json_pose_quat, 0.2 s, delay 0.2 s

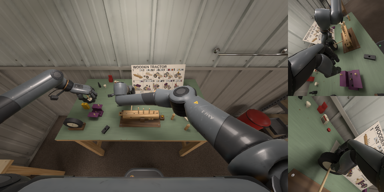R 631 107 919, -1 -24 -97, 100 2 -1, 20, tips 17 28 123, 25 64 124, 6 64 124, -14 63 121. L 521 345 1012, 0 0 -100, -33 94 -1, 17, tips 17 -30 123, 25 -64 125, 6 -63 124, -13 -41 66. Base. Head 0 50. Camera 128 1 1527, 64 0 -77, 0 -100 0
{"right": {"position": [0.631, 0.107, 0.919], "rotation": [0.084, 0.694, 0.709, -0.090], "gripper": 0.020, "thumb": [0.017, 0.028, 0.123], "index": [0.025, 0.064, 0.124], "middle": [0.006, 0.064, 0.124], "ring": [-0.014, 0.063, 0.121]}, "left": {"position": [0.521, 0.345, 1.012], "rotation": [0.002, -0.170, 0.985, -0.003], "gripper": 0.017, "thumb": [0.017, -0.030, 0.123], "index": [0.025, -0.064, 0.125], "middle": [0.006, -0.063, 0.124], "ring": [-0.013, -0.041, 0.066]}, "base": [0.000, 0.000, 0.000], "head": [0.002, 0.873]}

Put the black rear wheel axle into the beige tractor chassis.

{"right": {"position": [0.620, 0.107, 0.919], "rotation": [0.081, 0.691, 0.712, -0.093], "gripper": 0.005, "thumb": [0.021, 0.058, 0.111], "index": [0.024, 0.047, 0.118], "middle": [0.006, 0.056, 0.121], "ring": [-0.014, 0.058, 0.120]}}
